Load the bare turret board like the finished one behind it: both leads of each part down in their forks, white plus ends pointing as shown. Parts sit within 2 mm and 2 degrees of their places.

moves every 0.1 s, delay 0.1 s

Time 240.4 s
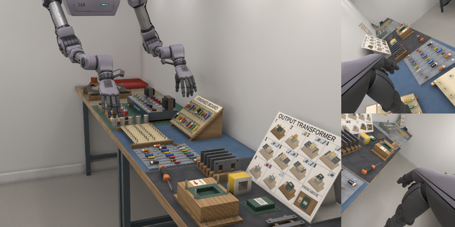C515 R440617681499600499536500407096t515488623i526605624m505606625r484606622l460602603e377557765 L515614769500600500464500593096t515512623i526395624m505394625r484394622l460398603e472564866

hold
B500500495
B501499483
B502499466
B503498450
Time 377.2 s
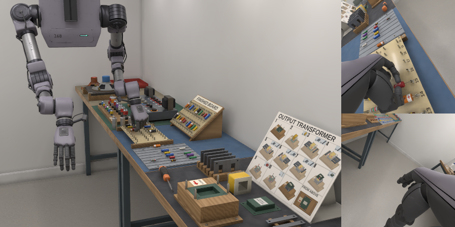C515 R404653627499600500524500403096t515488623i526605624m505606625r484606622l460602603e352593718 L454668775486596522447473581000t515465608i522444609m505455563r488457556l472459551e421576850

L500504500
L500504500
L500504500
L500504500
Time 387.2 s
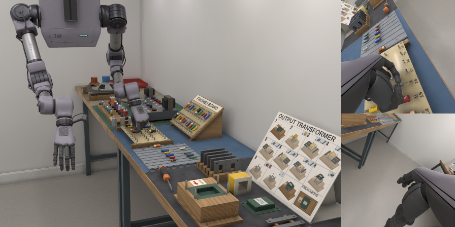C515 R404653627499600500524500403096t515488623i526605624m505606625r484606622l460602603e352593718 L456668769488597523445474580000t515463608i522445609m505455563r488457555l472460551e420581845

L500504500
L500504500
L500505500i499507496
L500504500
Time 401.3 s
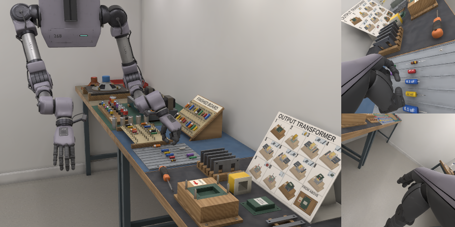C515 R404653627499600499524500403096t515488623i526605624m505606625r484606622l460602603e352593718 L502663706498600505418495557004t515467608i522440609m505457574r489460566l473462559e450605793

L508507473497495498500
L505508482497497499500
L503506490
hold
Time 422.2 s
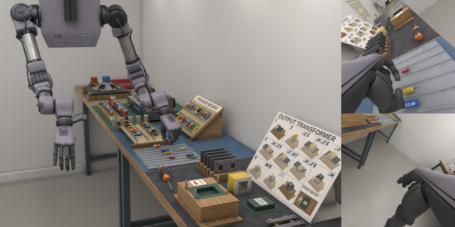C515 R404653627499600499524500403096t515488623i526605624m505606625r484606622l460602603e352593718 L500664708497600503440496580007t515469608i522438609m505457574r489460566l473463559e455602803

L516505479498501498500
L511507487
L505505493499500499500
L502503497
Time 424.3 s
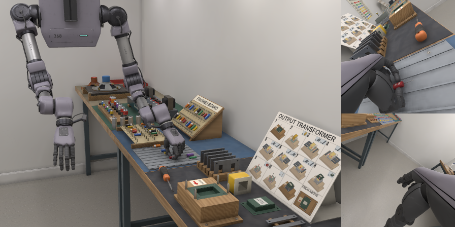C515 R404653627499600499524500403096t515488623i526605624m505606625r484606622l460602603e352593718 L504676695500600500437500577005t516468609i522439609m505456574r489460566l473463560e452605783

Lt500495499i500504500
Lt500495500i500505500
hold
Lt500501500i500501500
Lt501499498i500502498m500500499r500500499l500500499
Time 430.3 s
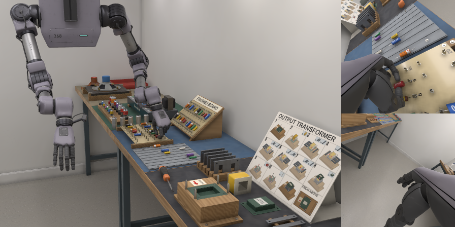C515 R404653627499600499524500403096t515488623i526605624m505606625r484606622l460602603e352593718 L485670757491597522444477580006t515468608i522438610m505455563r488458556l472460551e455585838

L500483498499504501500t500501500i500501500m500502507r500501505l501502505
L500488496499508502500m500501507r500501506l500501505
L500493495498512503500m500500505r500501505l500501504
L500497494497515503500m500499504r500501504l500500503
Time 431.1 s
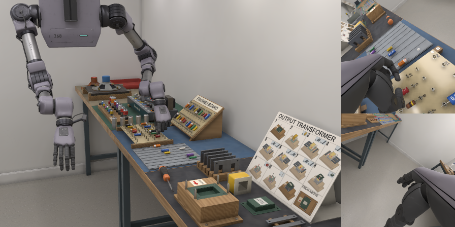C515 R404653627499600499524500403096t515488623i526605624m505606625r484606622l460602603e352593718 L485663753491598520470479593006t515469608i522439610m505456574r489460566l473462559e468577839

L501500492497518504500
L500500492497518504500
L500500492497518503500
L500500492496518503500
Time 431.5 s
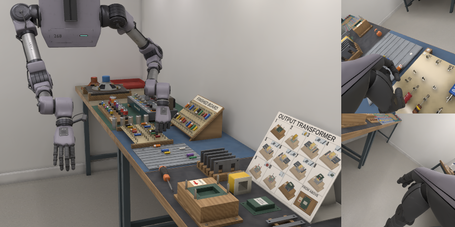C515 R404653627499600499524500403096t515488623i526605624m505606625r484606622l460602603e352593718 L485663750491598518496482598006t515469608i522439610m505456574r489460566l473462559e476574836

L500500492496518503500
L500500492497518503500
L500500492498518503500
L500500492497518503500
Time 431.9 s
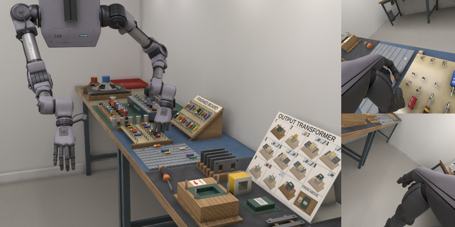C515 R404653627499600499524500403096t515488623i526605624m505606625r484606622l460602603e352593718 L485663746491598515522487597006t515469608i522439610m505456574r489460566l473462559e483572831

L500500493497518503500
L501499492497518503500
L500499491497518503500
L500500491497518502500
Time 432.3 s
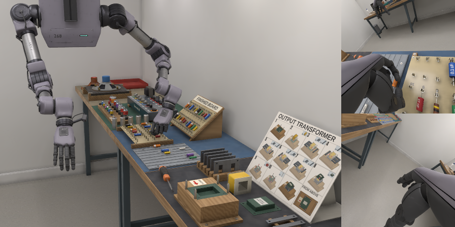C515 R404653627499600499524500403096t515488623i526605624m505606625r484606622l460602603e352593718 L485663743491599513546492588006t515469608i522439610m505456574r489460566l473462559e487573825

L500500492497518502500
L500500492497518502500
L500500492497518502500
L499500492497518502500
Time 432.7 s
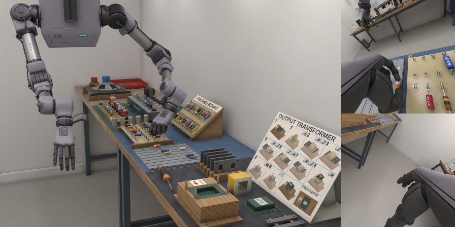C515 R404653627499600499524500403096t515488623i526605624m505606625r484606622l460602603e352593718 L486663739491599511568498574006t515469608i522439610m505456574r489460566l473462559e487578819

L500500492497518502500
L500500492497519502500
L500500492497519502500
L500500492498518502500
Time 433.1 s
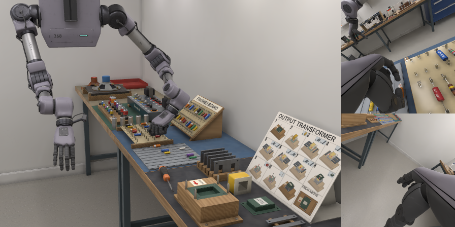C515 R404653627499600499524500403096t515488623i526605624m505606625r484606622l460602603e352593718 L485663736491599509585503553006t515469608i522439610m505456574r489460566l473462559e486583811

L500500492498518501500
L500501491497518501500
L500501491497518501500
L500501491497518501500
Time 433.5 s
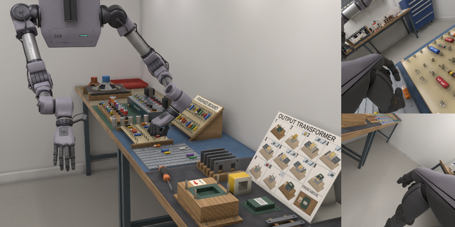C515 R404653627499600499524500403096t515488623i526605624m505606625r484606622l460602603e352593718 L485663733491599507595506529006t515469608i522439610m505456574r489460566l473462559e483589801

L500502491498518501500
L500502492498517501500
L500502492498515500500
L500503493498514500500
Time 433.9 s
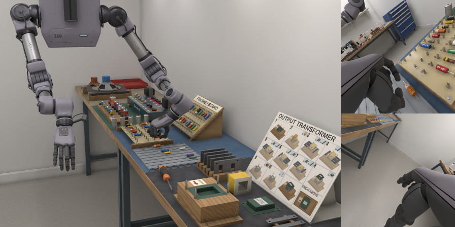C515 R404653627499600499524500403096t515488623i526605624m505606625r484606622l460602603e352593718 L485664729491599505600509504006t515469608i522439610m505456574r489460566l473462559e479593791

L499504494498511500500
L500503495499508500500
L500502497499505500500
L500501499500502500500
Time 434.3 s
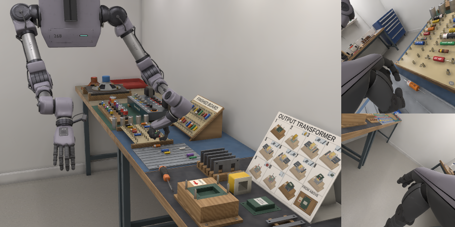C515 R404653627499600499524500403096t515488623i526605624m505606625r484606622l460602603e352593718 L485665726491600504599509487006t515469608i522439610m505456574r489460566l473462559e475596784

hold
L500500499
hold
L500501500t500504501i500496500
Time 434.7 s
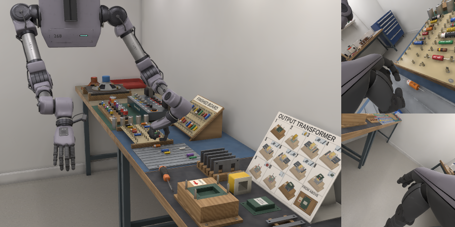C515 R404653627499600500524500403096t515488623i526605624m505606625r484606622l460602603e352593718 L485666726491600504599509485006t515469608i522439610m505456574r489460566l473462559e475596783

L500502503t500507501i501493500
L499503504t500509500i501491500
L500503504t500507500
L499505505
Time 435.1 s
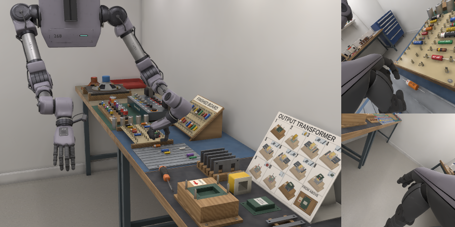C515 R404653627499600500524500403096t515488623i526605624m505606625r484606622l460602603e352593718 L485666727492600504599509486015t515475609i523432610m505456574r489460566l473462559e475596783

L498509510500499499500
L497513512
L497514511
L499512506
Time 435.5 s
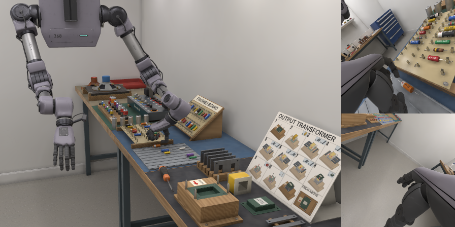C515 R404653627499600500524500403096t515488623i526605624m505606625r484606622l460602603e352593718 L485670730492600504599508486021t515479608i523429610m505456574r489460566l473462559e474597786

L500511503
L500510501
L500507500
L500504499499501500500
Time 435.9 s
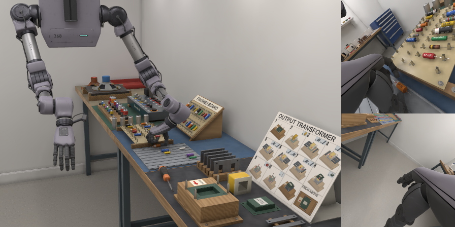C515 R404653627499600499524500403096t515488623i526605624m505606625r484606622l460602603e352593718 L484675732492600504599508487021t515479609i523429610m505456574r489460566l473462559e472597785

L501502499499503500500
L501501499500505500500
L501500499500506500500
L501500500500505500500
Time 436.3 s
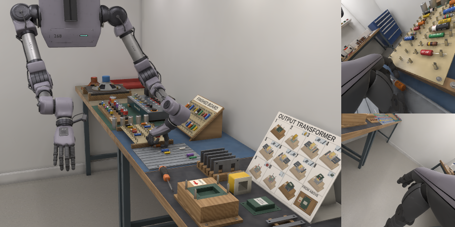C515 R404653627499600499524500403096t515488623i526605624m505606625r484606622l460602603e352593718 L485676732492600503598508483021t515479609i523429610m505456574r489460566l473462559e472598783

hold
L501500500
Li500499500
hold
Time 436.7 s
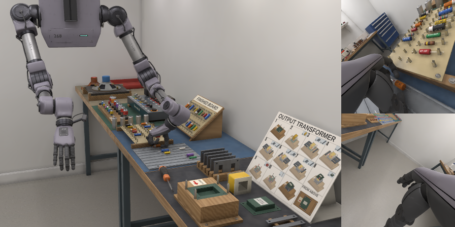C515 R404653627499600499524500403096t515488623i526605624m505606625r484606622l460602603e352593718 L485676732492600504597508479020t516478608i523429609m505456574r489460566l473462559e471598781

hold
Lt499499500i500501500
Lt499495500i499505500
hold
Li500505500
Li499505500
Li499505500
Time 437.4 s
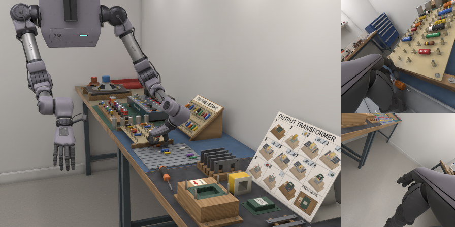C515 R404653627499600499524500403096t515488623i526605624m505606625r484606622l460602603e352593718 L485676732492600504597508478013t515473608i523434609m505456574r489460566l473462559e471598781

Lt500499500i499505500
Lt500497500i499505500
Lt500496500i499505500
Lt500496500i499505500
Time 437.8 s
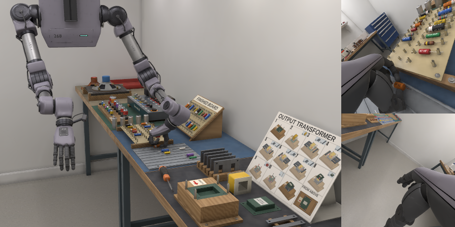C515 R404653627499600499524500403096t515488623i526605624m505606625r484606622l460602603e352593718 L485676732492600504597508478007t515471609i522441610m505456574r489460566l473462559e471598781

Lt501501500i500503500
Lt501499499i500502499
Lt501496498i500503497m500500497r500500498l500500498
Lt501493497i500504496r500500497
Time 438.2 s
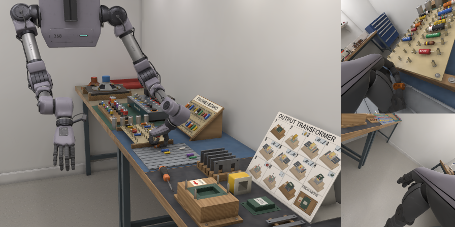C515 R404653627499600499524500403096t515488623i526605624m505606625r484606622l460602603e352593718 L485676732492600504597508478005t516470608i522444610m505456574r489460566l473462559e471598781

L500499500m500500497l500500497
L500497500t500493498i499505498m500500497r500500497
L500493500t500494499m500500497r500500497l500500498
L500488500m500500497l500500498
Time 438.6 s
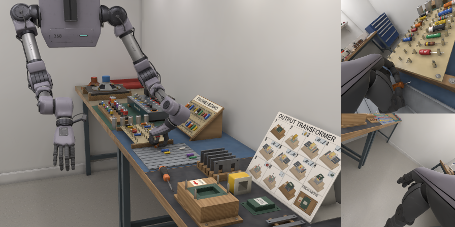C515 R404653627499600499524500403096t515488623i526605624m505606625r484606622l460602603e352593718 L485675731492600504597508478002t515467607i522444609m505456570r489460562l473462556e471598782

L500483501i500507497m500500497r500500497l500500498
L499482502501497500500t501494498m500500497l500499498
L498483502501493500500
L497487503502490500500i499507496m500500497r500499498l500499498
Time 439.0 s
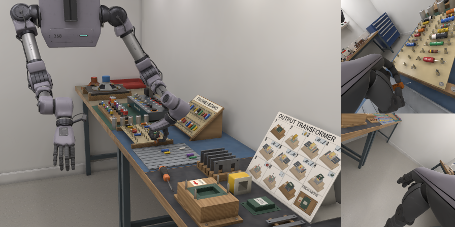C515 R404653627499600500524500403096t515488623i526605624m505606625r484606622l460602603e352593718 L485669732493600504598508480002t515467608i522445610m505456566r489460559l473462554e474597786

L496491504502488500500
L496494504502486500500t501495498i500506497m500499498l500499498
L496496505502484500500t501497499i500504498r500499499
L495497506503482500500t501498499m500499501r500499500l500499500
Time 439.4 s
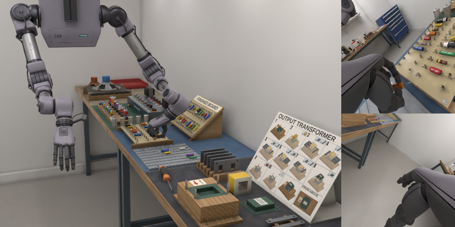C515 R404653627499600500524500403096t515488623i526605624m505606625r484606622l460602603e352593718 L483665733492600506600508499002t515467608i522445610m505456563r488459557l472461552e477594794

L494498506503482499500m500500502r500499501l500500501
L494499505503482499500r500500502l500500502
L494499505503482499500t500497499m500501502
L495500506503481499500
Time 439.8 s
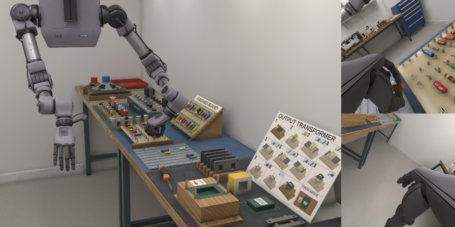C515 R404653627499600500524500403096t515488623i526605624m505606625r484606622l460602603e352593718 L481664736492599508597506525002t515468608i522445610m505455565r488458558l472461553e480590803

L494500506502481499500
L494500506502481499500
L494500506503481499500
L495500506503481499500
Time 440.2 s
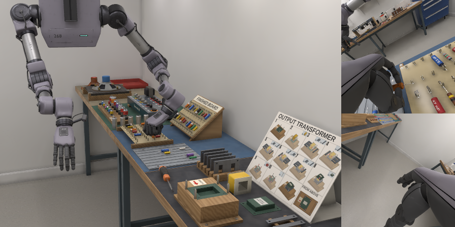C515 R404653627499600500524500403096t515488623i526605624m505606625r484606622l460602603e352593718 L478664738491599510586503550002t515468608i522445610m505456566r488458559l472460553e482586812

L495500506503482498500
L494500506503482498500
L493500505503482498500
L494501506503482498500
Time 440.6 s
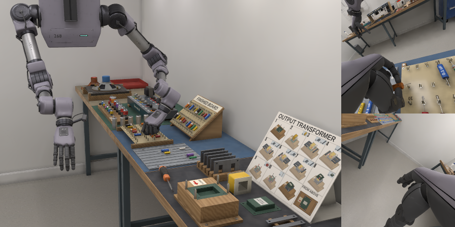C515 R404653627499600500524500403096t515488623i526605624m505606625r484606622l460602603e352593718 L476664741490599512570498571002t515468608i522445610m505456566r488458559l472460553e482582820

L494501506503481498500
L494500506504481498500
L494500506504482497500
L494500505503482497500
